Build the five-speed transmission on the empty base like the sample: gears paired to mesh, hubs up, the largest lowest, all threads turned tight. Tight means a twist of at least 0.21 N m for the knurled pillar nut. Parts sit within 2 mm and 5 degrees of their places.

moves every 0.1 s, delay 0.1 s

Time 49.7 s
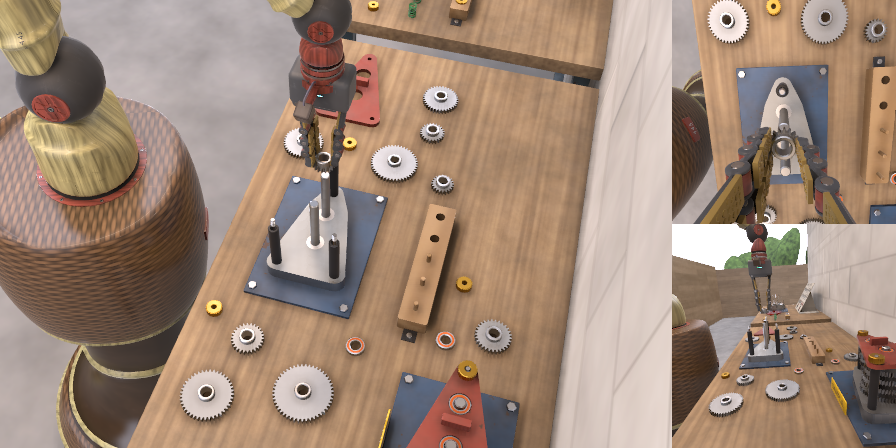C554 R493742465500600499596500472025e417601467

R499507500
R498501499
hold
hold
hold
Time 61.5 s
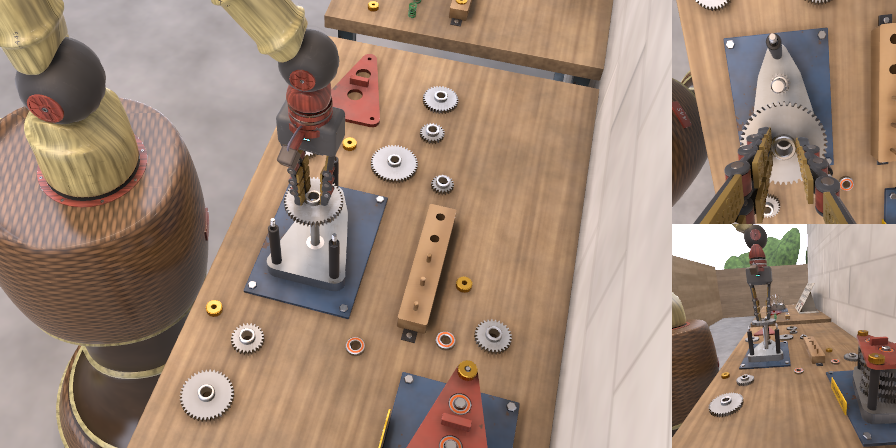C554 R489749451500600500594500467025e418603464

R499507499
R499514499
R499524500
R499536500
R499542500
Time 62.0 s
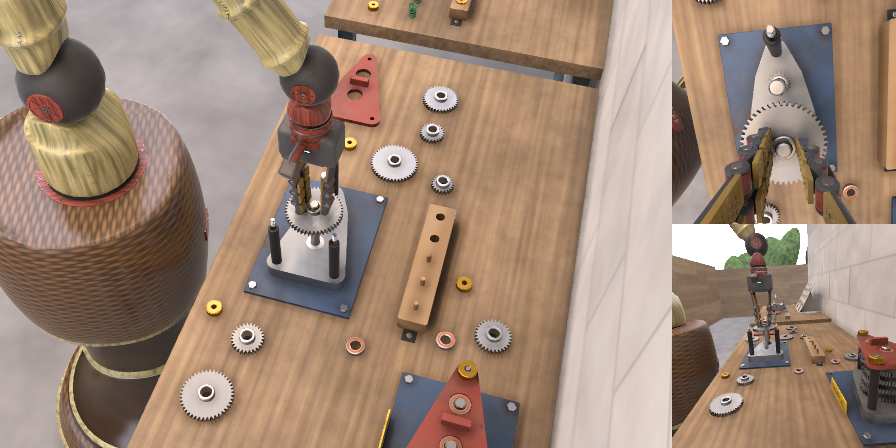C554 R489757451500600500594500467025e425605462

R498539499
R499530499
R498519500
R498510500
hold
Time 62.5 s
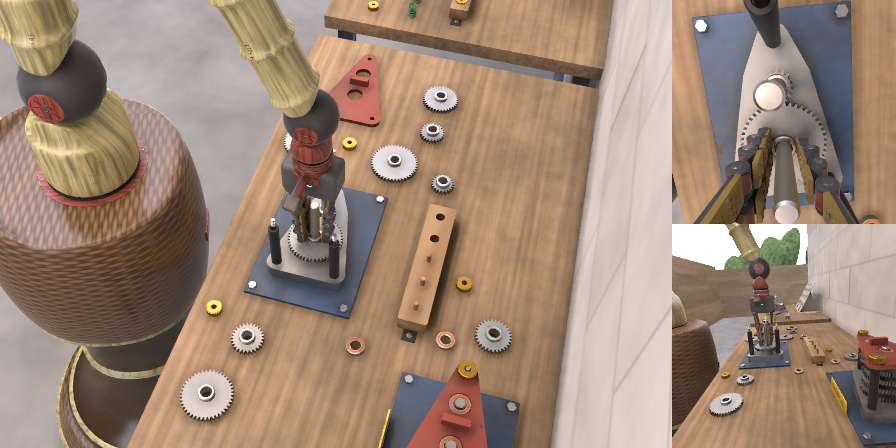C554 R488776451500600500594500467025e440614460

hold
hold
hold
R500500500500500500518
hold
hold
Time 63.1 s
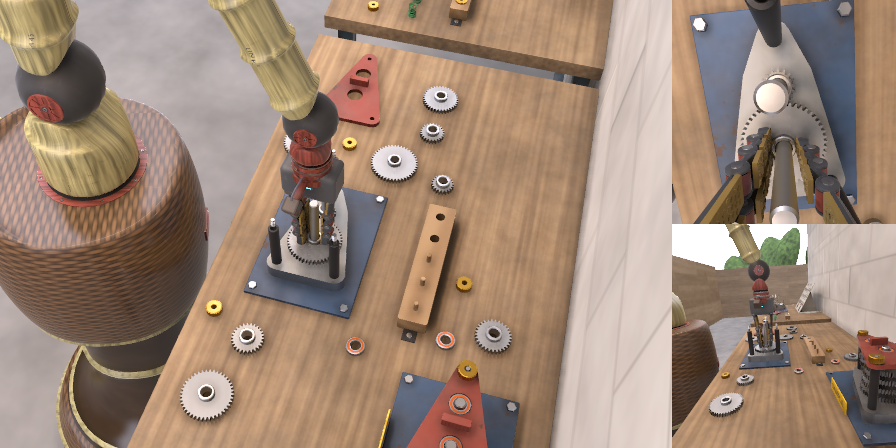C554 R488777451500600500594500467025e440615460

hold
R499499499
R498496499
R498489500
R499479500
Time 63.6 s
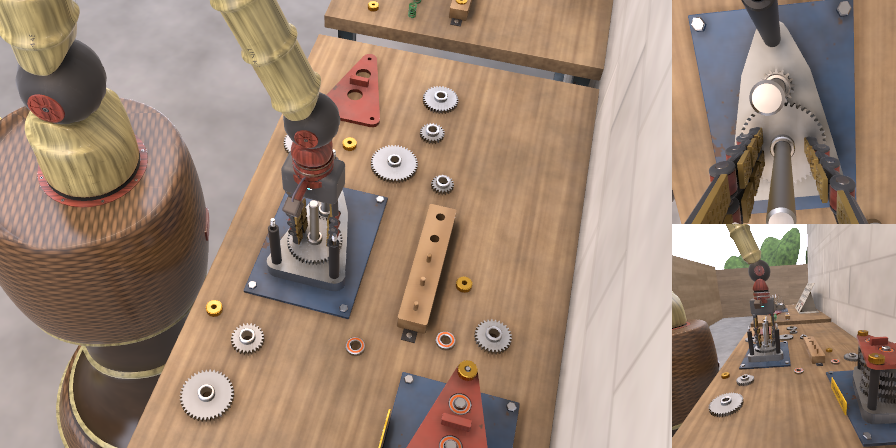C554 R489777451500600500594500467043e440615460

R499464500
R498453500
R499446500
R500446501
R508456506
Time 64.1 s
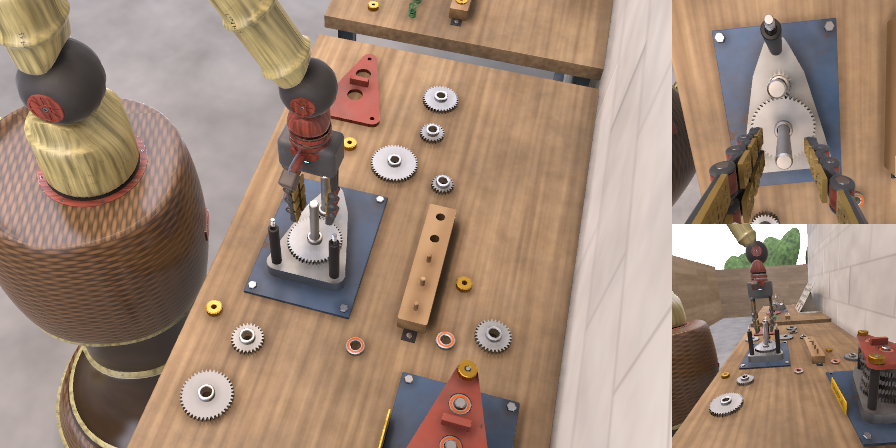C554 R489758451501600500594499467044e425606462

R518470512
R531490519501499501500
R541505525
R545516528501499500500
R545519529500499499500
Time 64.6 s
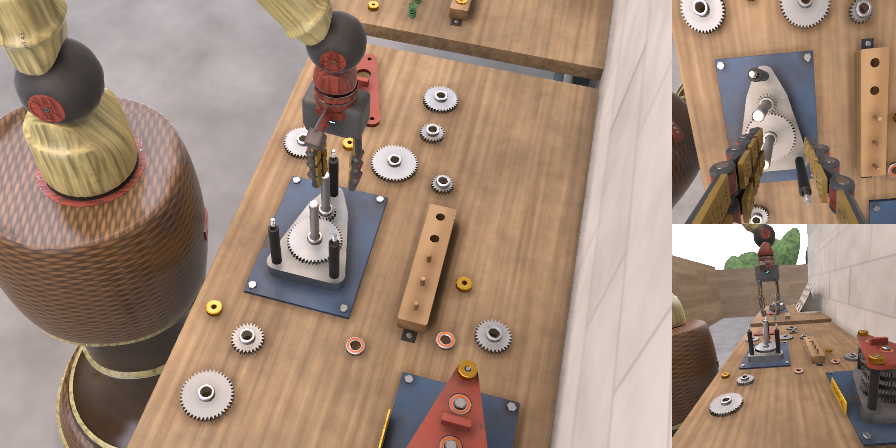C554 R500747458499600500594500467044e426604465

R543520529500498499500
R543520529
R544521528501499499500
R544521528501499499500
R544522528
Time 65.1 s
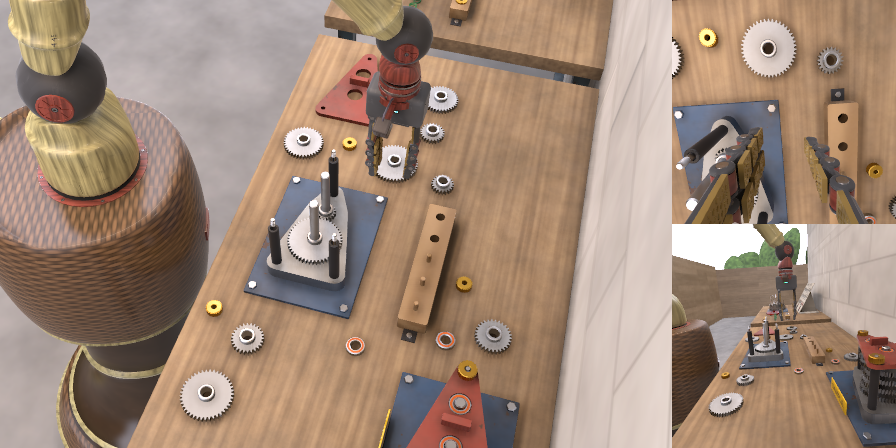C554 R524757473499600499595501469044e449614470

R543523527501499498500
R539529524501498498500
R533534521
R521537513
R510535506
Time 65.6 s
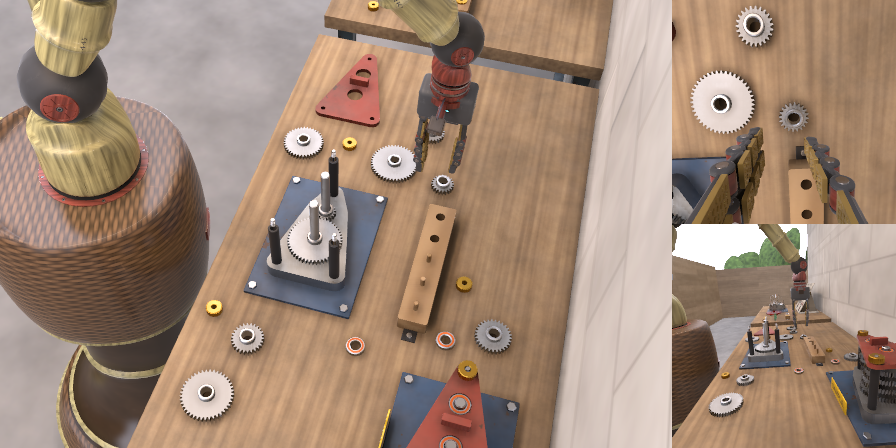C554 R545772487499600500596501472044e469630477

R502527501
R499517499
R499507499500499499500
hold
hold
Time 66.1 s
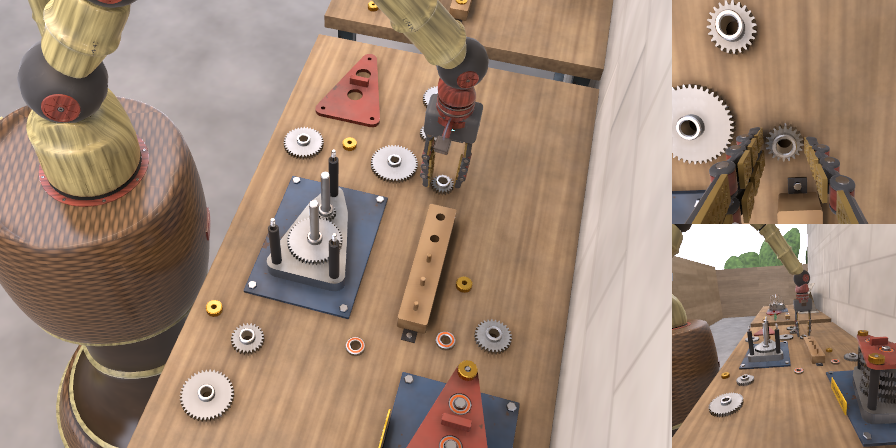C554 R548784489500600500596500472044e476638479

hold
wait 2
R499498498
Re508502499
hold
hold
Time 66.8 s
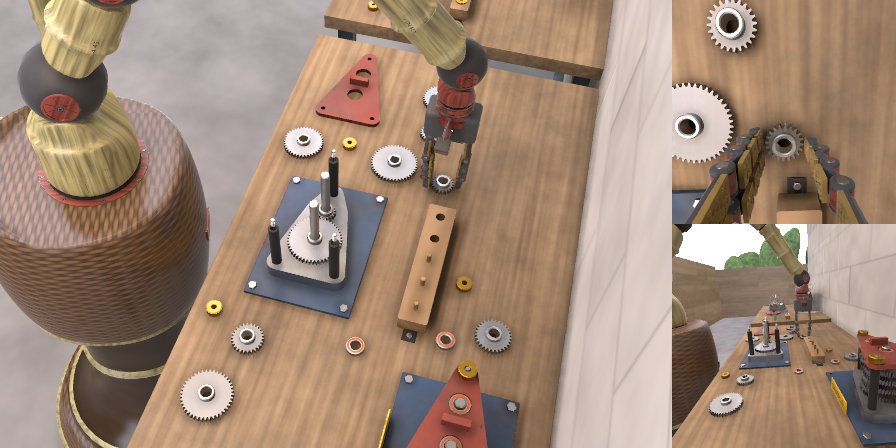C554 R548784488500600500596500473044e476638479

hold
R499499500500500500472
R499500500
hold
hold
hold
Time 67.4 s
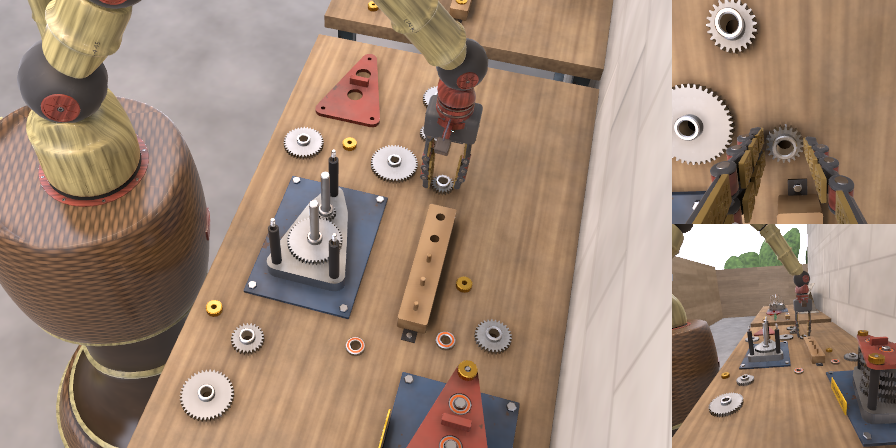C554 R548785489500600500596500473040e477638479

hold
R499498499
hold
hold
hold
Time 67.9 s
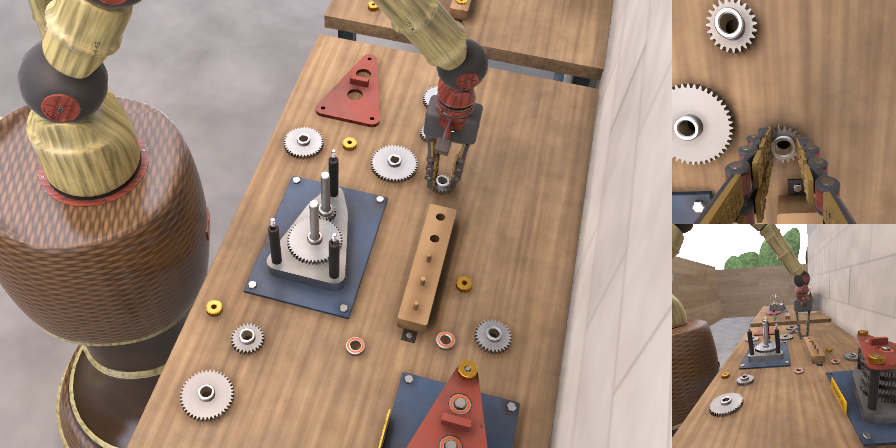C554 R548785489500600500596500473025e477638479

R499490499
R498480498
R493466496
R485457494
R477452490
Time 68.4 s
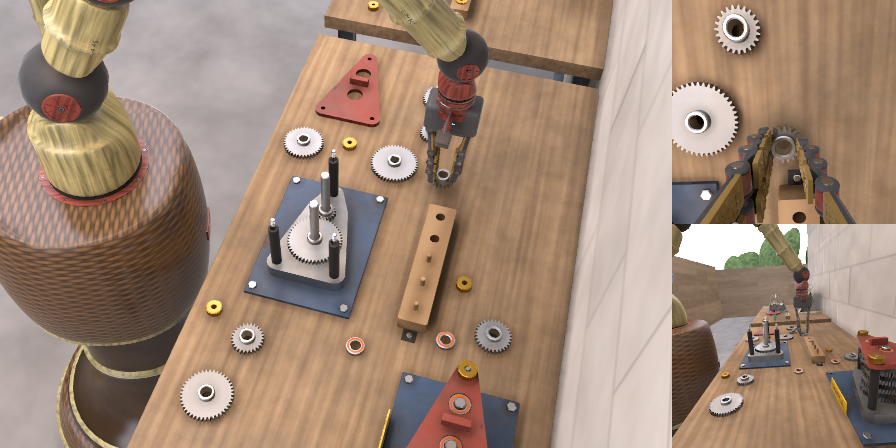C554 R547778488500600500596500473025e473633479

R468455487
R461462484
R457468482
R455472480
R453475480
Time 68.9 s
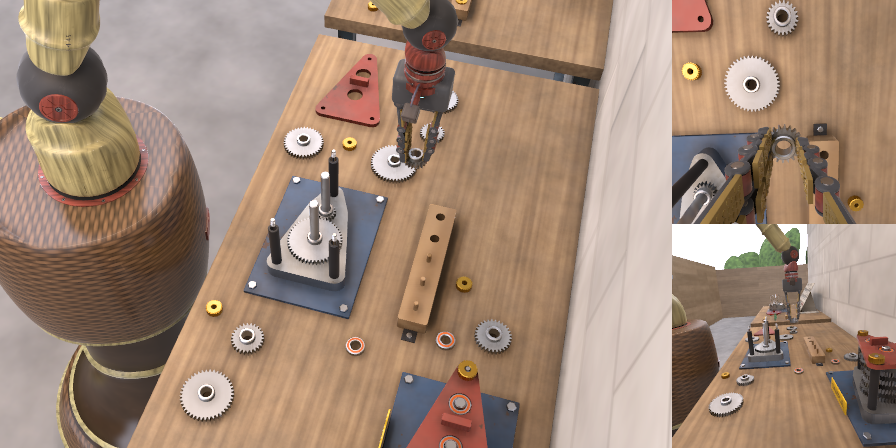C554 R531757482501600500596499473025e453616474

R452477480
R451479480
R451480480
R453482480
R459490482
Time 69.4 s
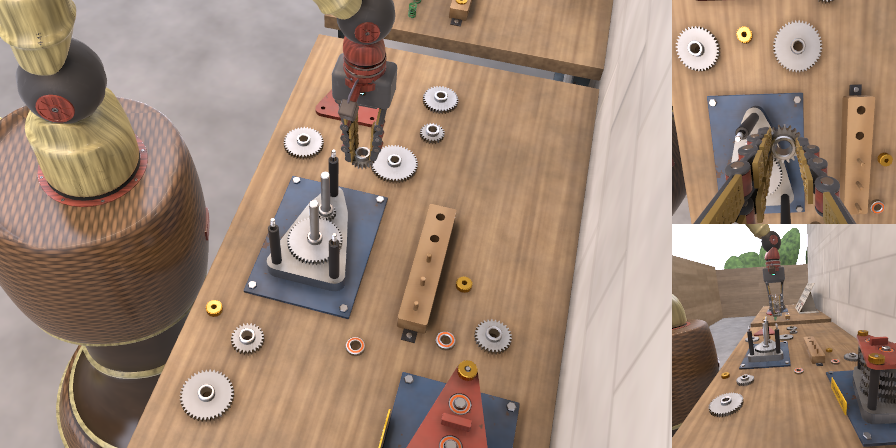C554 R507746472501600500596499473025e429605469

R468500486
R481508492
R492510496
R498507498
hold
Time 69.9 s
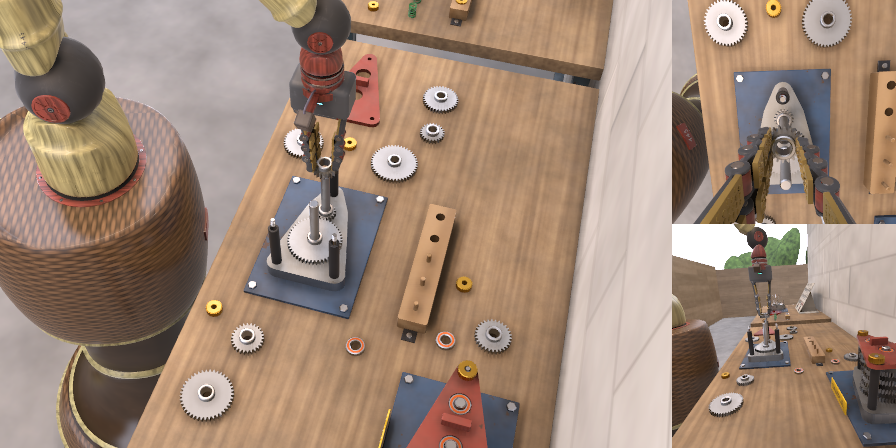C554 R493746466500600500596500473025e420602467

hold
hold
hold
R499501500
R500503500
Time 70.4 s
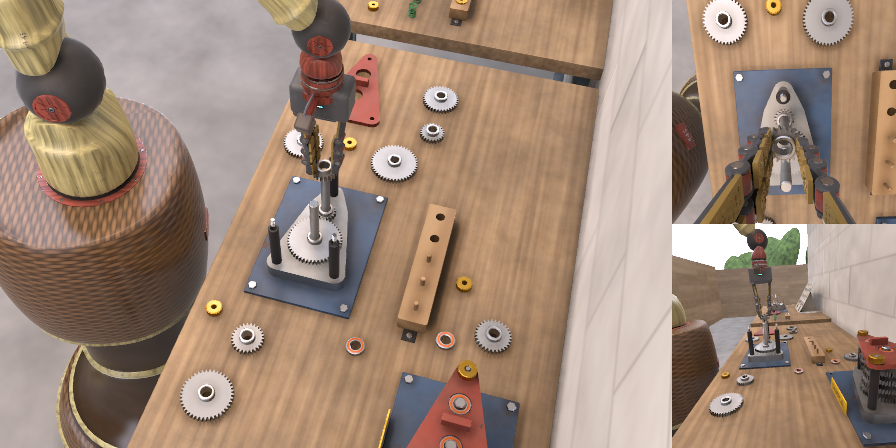C554 R493747466500600500596500473025e420602467

R500504500
R499504499
R498505499
R499507499
R499513498
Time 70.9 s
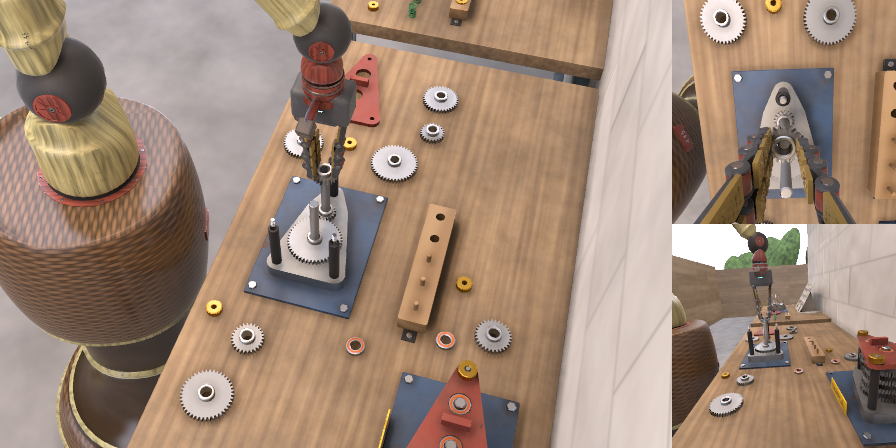C554 R493750466500600500596500473025e422603467

R499521498
R499530499
R499535499
R498533499
R498526499
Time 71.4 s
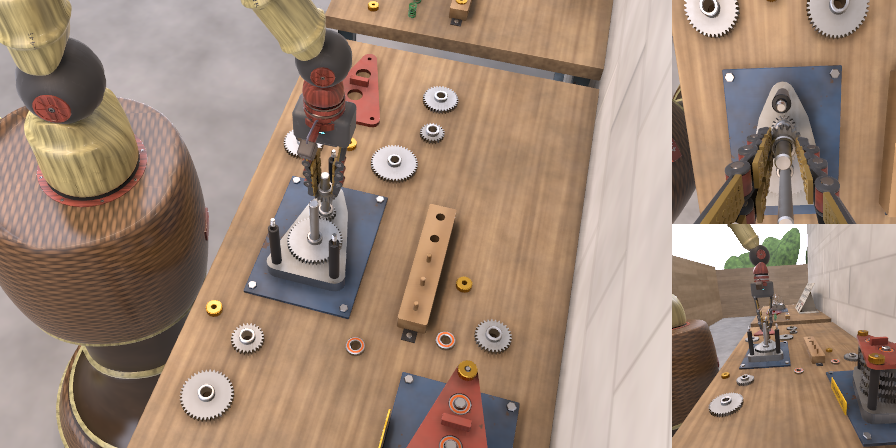C554 R493763466500600500596500473025e433608467

R499515499
R499508499
hold
hold
R499499500500500500519
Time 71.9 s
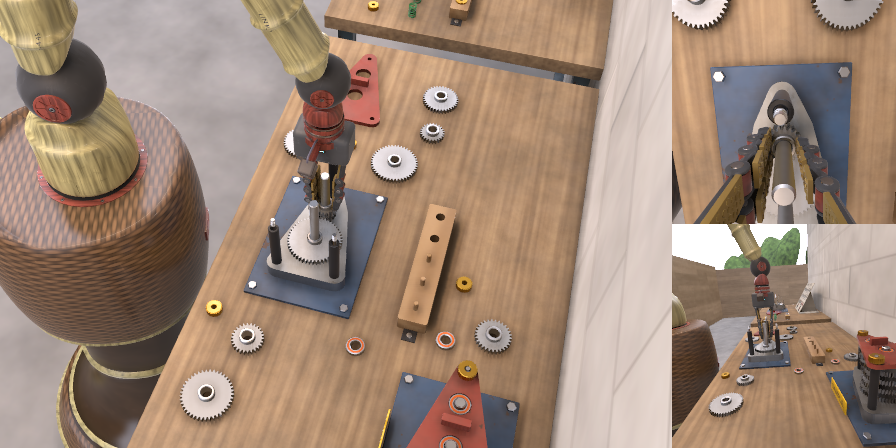C554 R493772466500600500596500473025e439612467

hold
hold
hold
R499498499
R499497499
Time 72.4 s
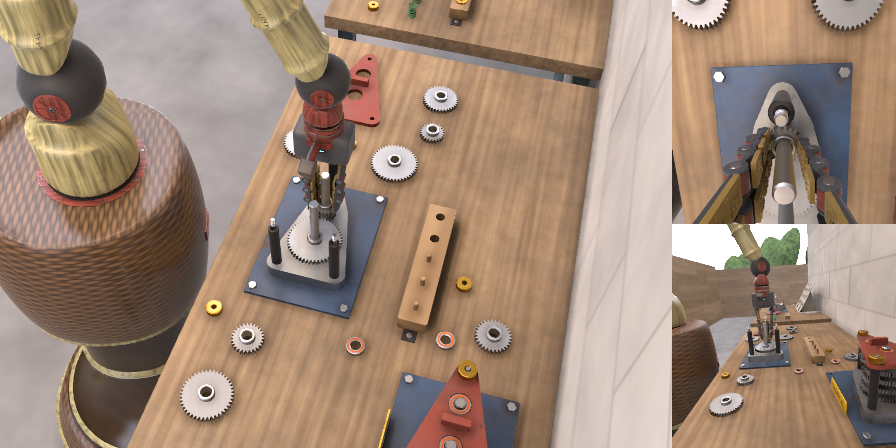C554 R493772466500600500596500473030e439612467

R499490499
R499482499
R499467499
R499456500
R500450501
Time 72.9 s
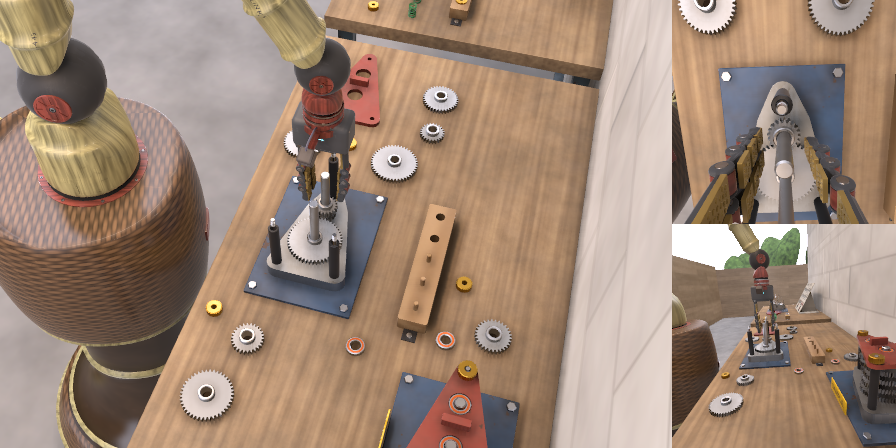C554 R493762466500600500596500473044e434609467

R501452503
R510463510
R519476520
R529492530
R534503537
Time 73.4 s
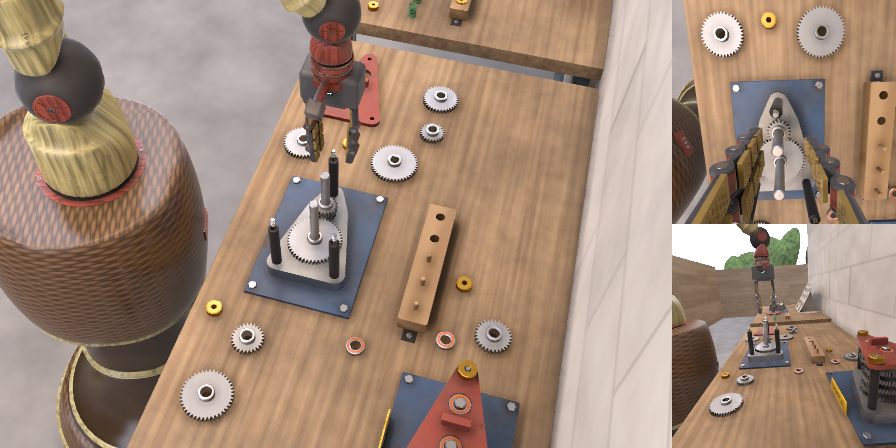C554 R498744472500600500596500472044e422602469

R534511539
R533515538
R531521535
R529526532
R526534528
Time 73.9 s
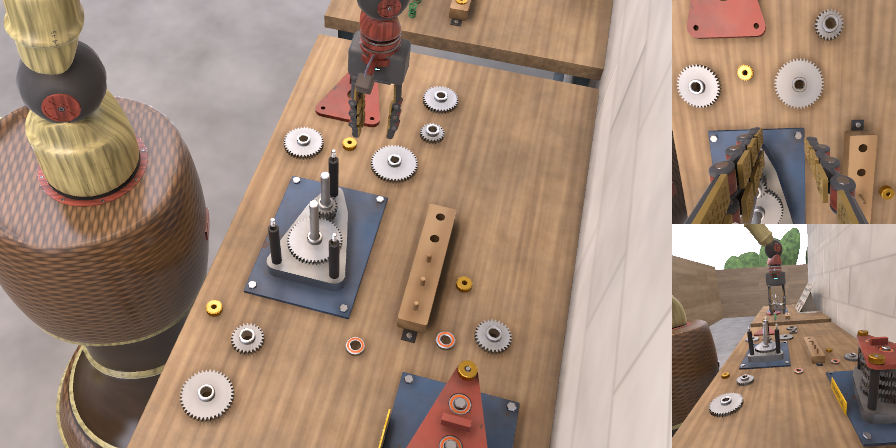C554 R516752491499600499596500472044e440609476

R522540524
R515546517
R510546510
R504542505
R502534502
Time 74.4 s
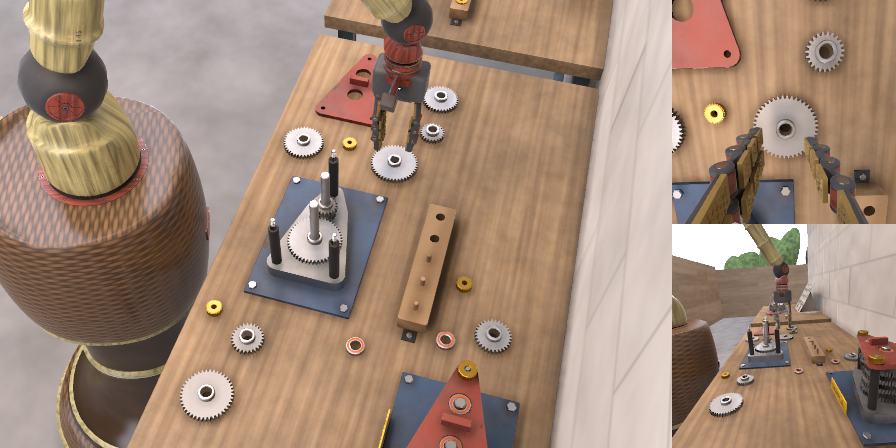C554 R526775501499600499596501473044e459623485

R499524499
R499515499
R499506499
hold
hold
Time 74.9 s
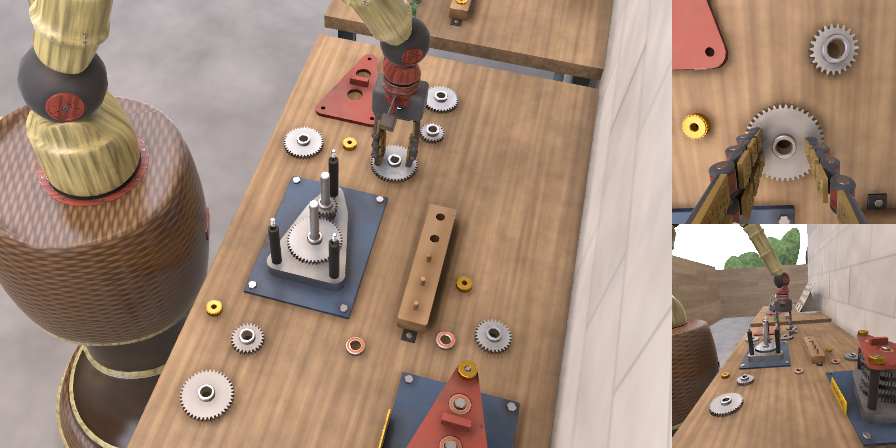C554 R526784502500600500596500473044e465630486

hold
R499499499500500500472
R499500499
hold
hold
hold
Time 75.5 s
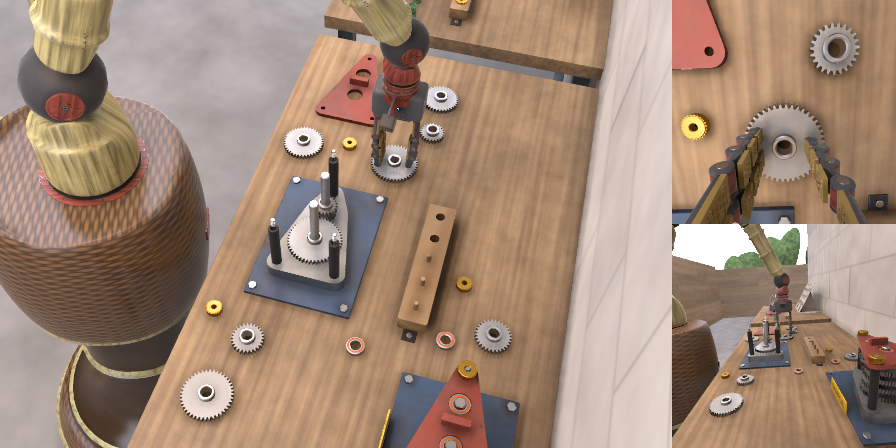C554 R526785502500600500596500473042e465630486

hold
hold
hold
hold
hold
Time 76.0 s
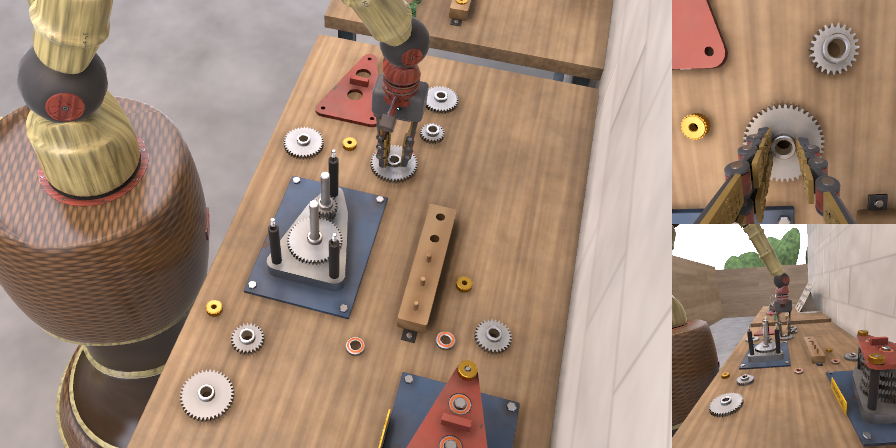C554 R526785502500600500596500473026e465630486

R499490498
R498480498
R498464496
R495451493
R492444488501499500500
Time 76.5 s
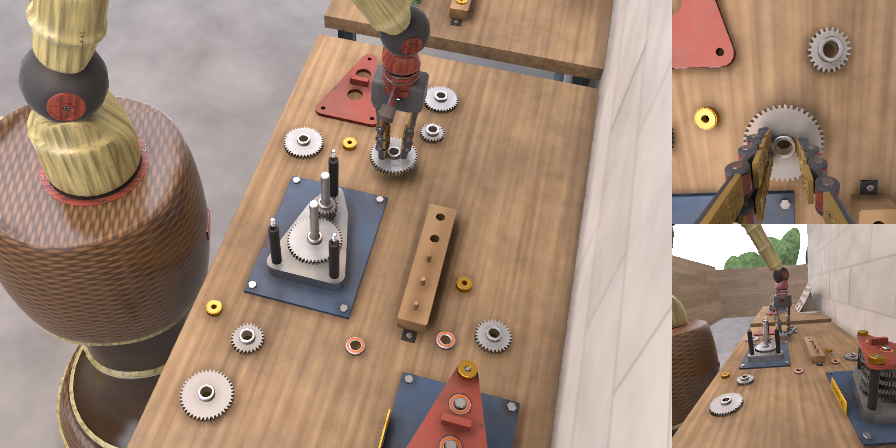C554 R525776501500600500596500473025e461626485

R487445483
R482450476500499500500
R479456470
R475463464
R472468461500499501500
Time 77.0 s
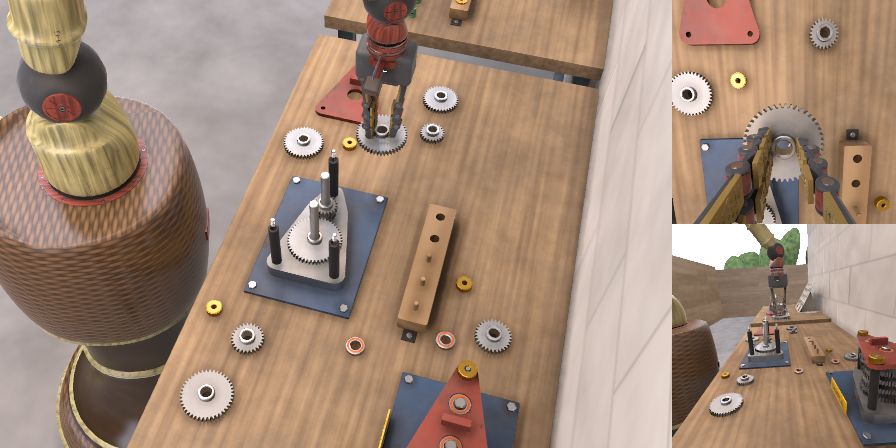C554 R517751490501600500597499474025e443611477

R470474458
R468478456499499500500
R467483454499499500500
R467487454
R467492454499499501500
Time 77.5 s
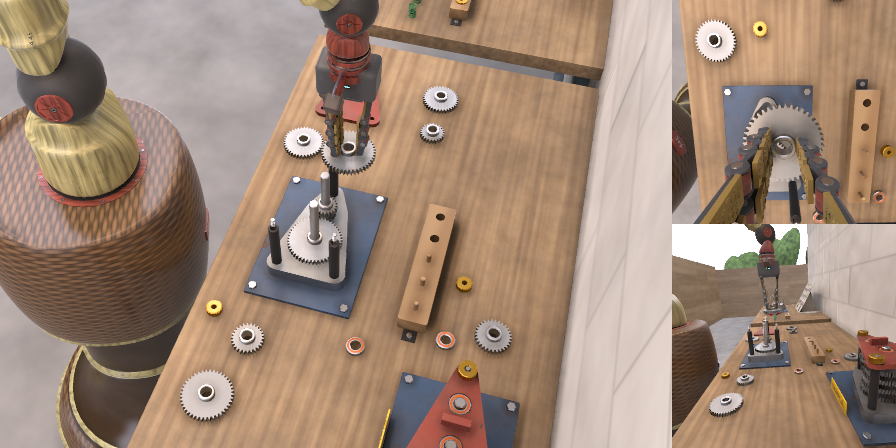C554 R501741468501600501597499476025e423602468

R469497456
R474507465
R482516475
R491517487499499500500
R496513495
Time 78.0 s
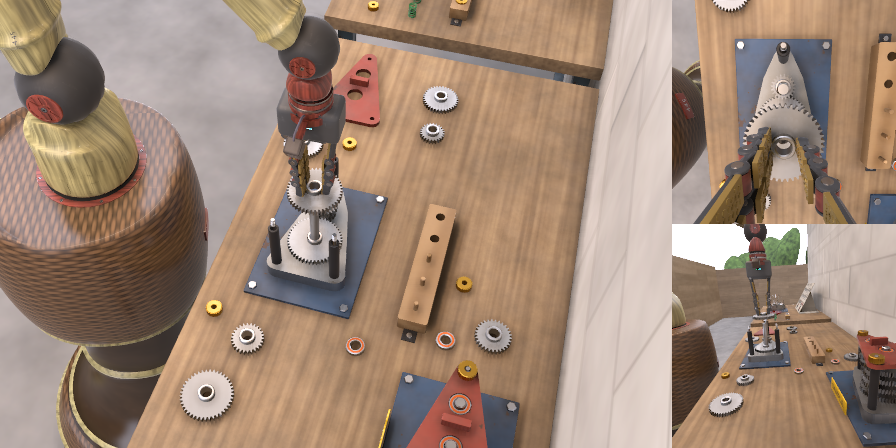C554 R489744451500600501597500476025e415601464

R498506499
hold
hold
hold
hold
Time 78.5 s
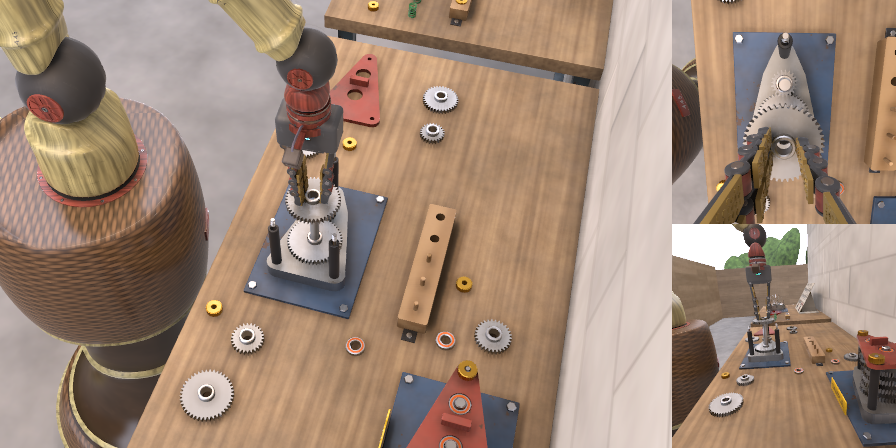C554 R488748450500600500597500477025e417602464

hold
R500497500
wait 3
R499499500
R499502500
R499503500
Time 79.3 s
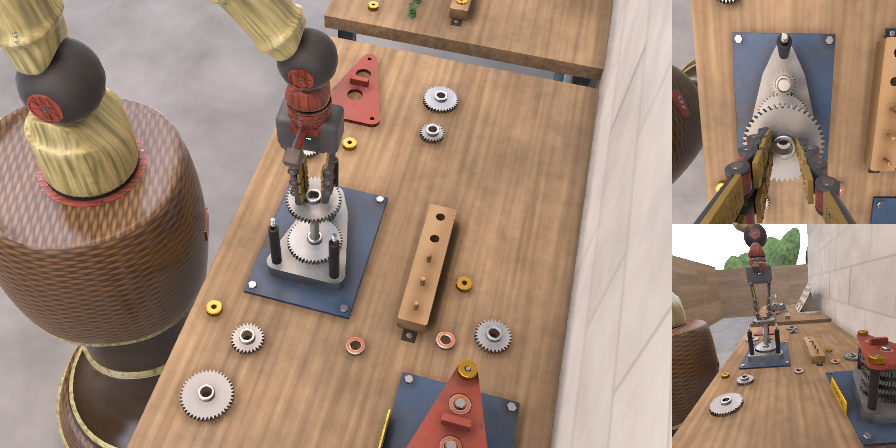C554 R489748450500600500597500477025e417602464

R499503500
R499504500
R498507500
R498513500
R499520500
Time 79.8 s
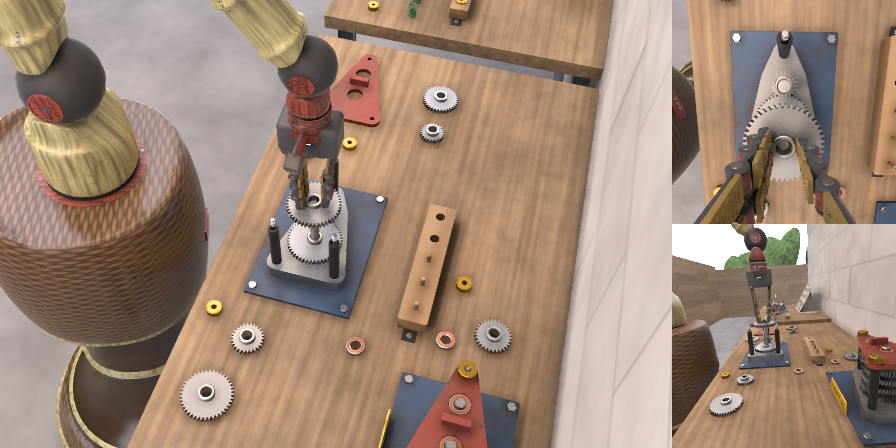C554 R489751451500600500597500477025e420603463

R500528500
R499534499
R498532499
R498524500
R499514500
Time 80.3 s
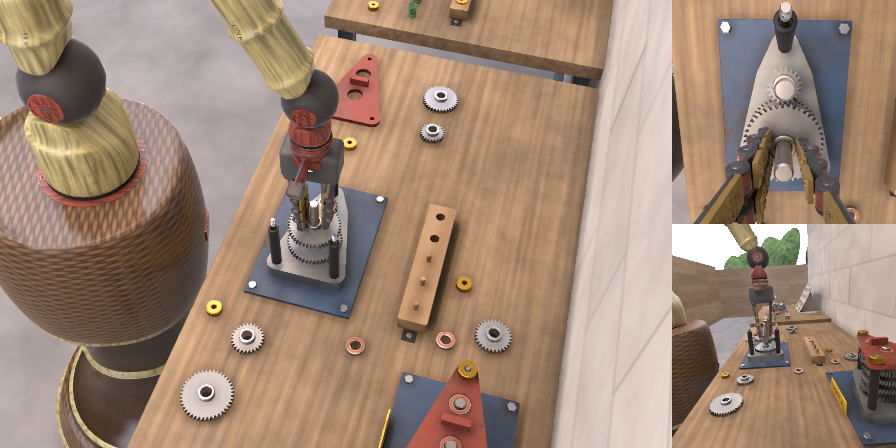C554 R488767451500600500597500477025e433610461

R498507500
R499501499
hold
Re510500499
hold
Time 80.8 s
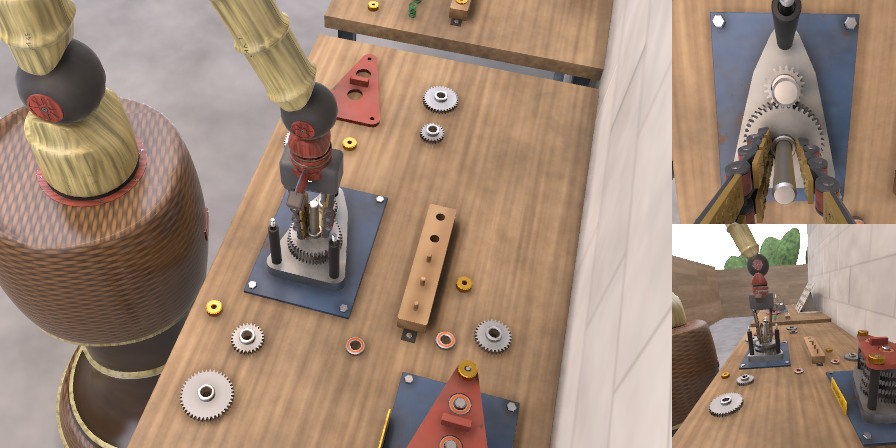C554 R488772451500600500597500477025e436612460

hold
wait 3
R499500500500500500518
hold
hold
hold
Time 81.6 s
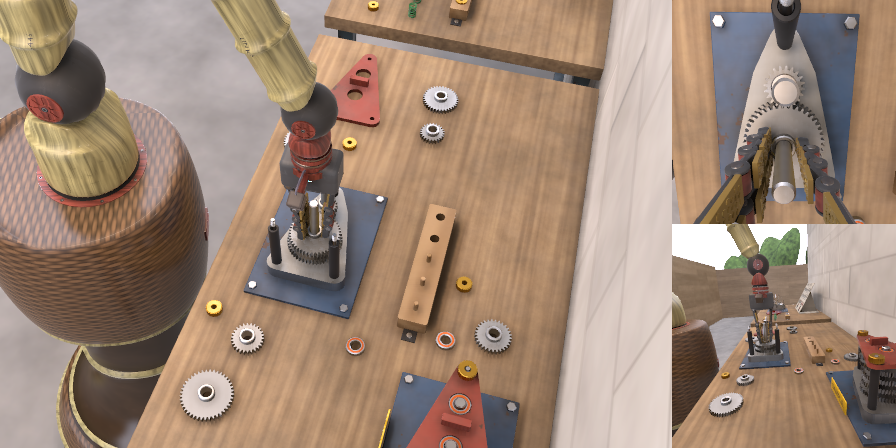C554 R488772451500600500597500477025e437611460

R499499500
R499497500
R499490499
R499481499
R499466500
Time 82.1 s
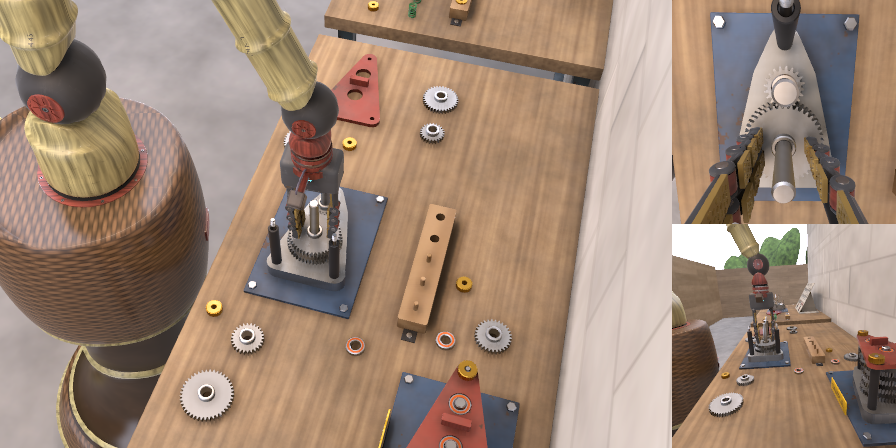C554 R489771451500600500597500477043e436611460

R498454501
R499449501
R502451504
R511462514500501501500
R521475525
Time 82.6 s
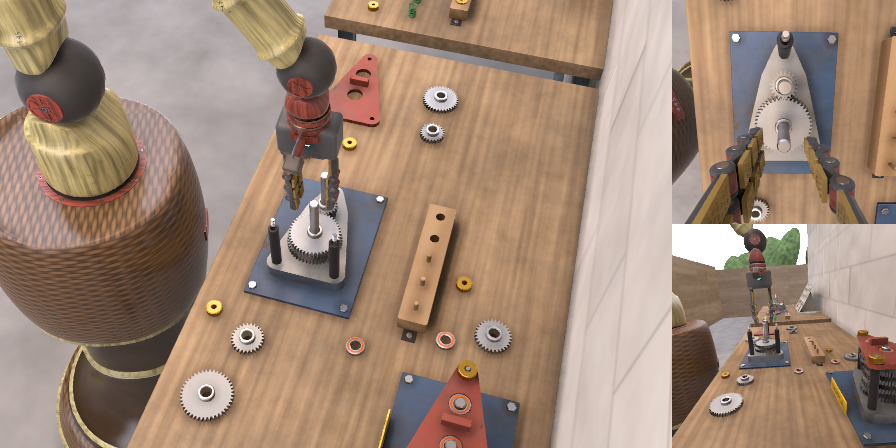C554 R489749451501600500597499477043e419602464

R529491536
R533501541
R534507543501501500500
R533508543
R532508543
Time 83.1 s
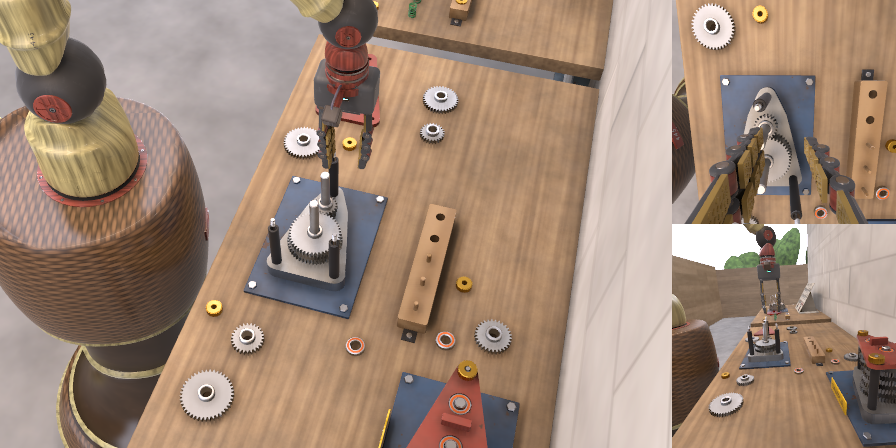C554 R504745469500600499597500476043e427604468

R533508542
R534508542501501499500
R534509542
R534510542
R533512542501501499500
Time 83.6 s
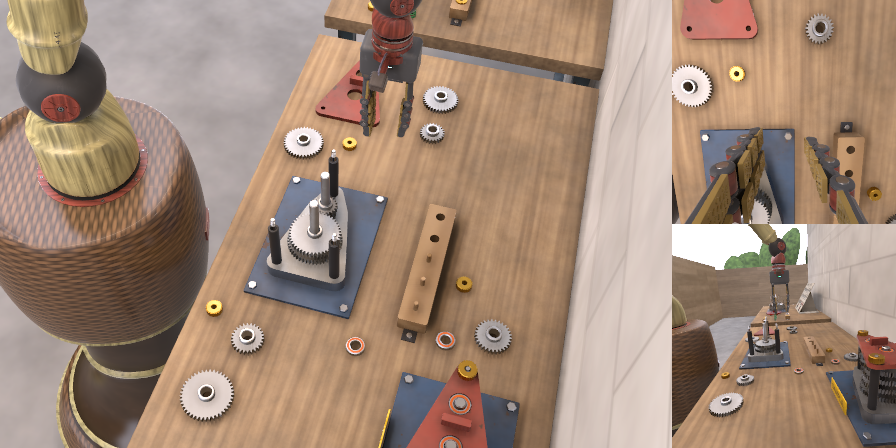C554 R521750491500600499597500474043e444611477

R532515541
R532519540
R530525537
R527531533502501499500
R521538526
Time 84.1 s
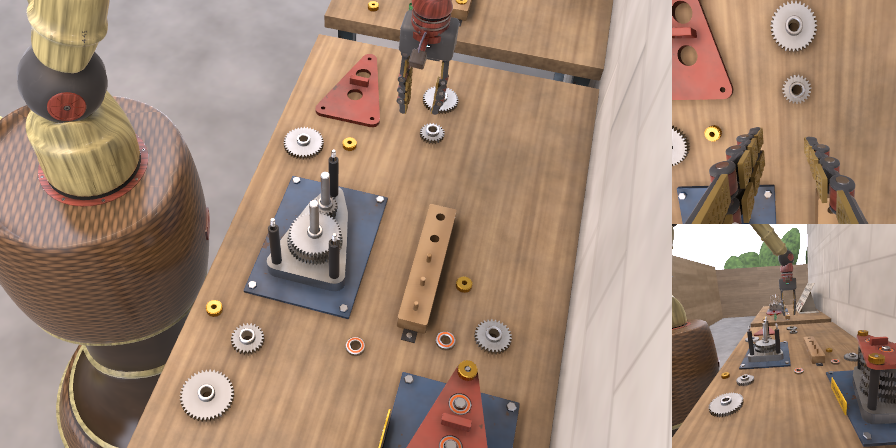C554 R538759513500600499596500474043e461623489

R516542520501501499500
R508542511
R503536504
R500526500
R499516499
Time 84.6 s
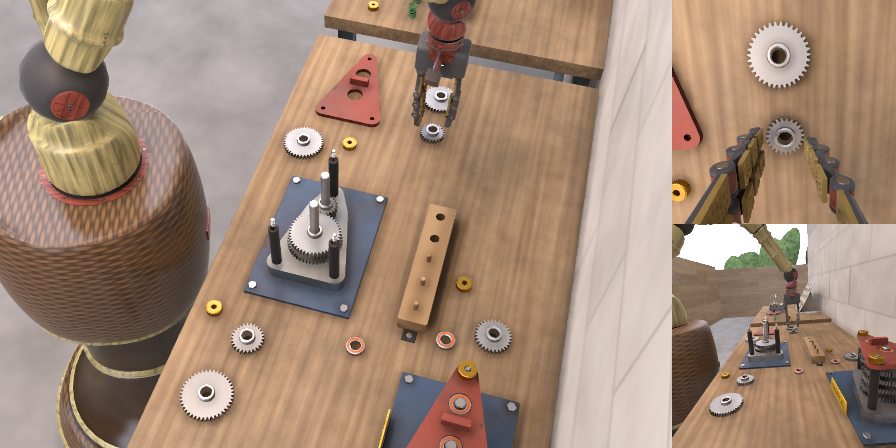C554 R546780522499600499596500472043e473638496

R499506499
hold
hold
R500500499500500500472
hold
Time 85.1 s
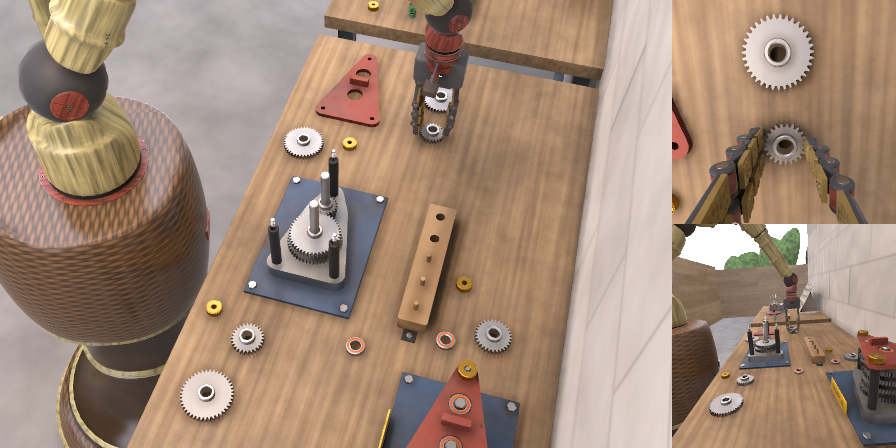C554 R546784522500600500596500472043e475640497

R500500498
hold
hold
hold
hold
